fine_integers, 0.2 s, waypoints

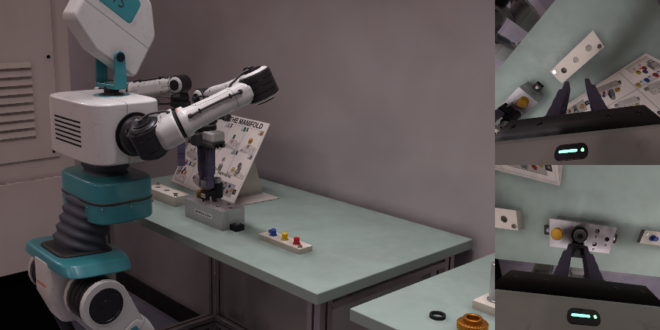R 334 -81 942, 0 0 -100, 0 -100 0, 25. L 412 180 956, 0 0 -100, 52 85 0, 38. Base. Camera -839 -1777 1462, 60 77 -22, 79 -62 0
33352,-8118,94151,-31397,9,4,2511,41216,18020,95635,-8544,-30223,-37,3827,0,0,0

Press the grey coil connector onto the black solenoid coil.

33415,-8042,93051,-31385,3,22,0,41230,18027,95618,-8545,-30221,-35,3827,9,12,3
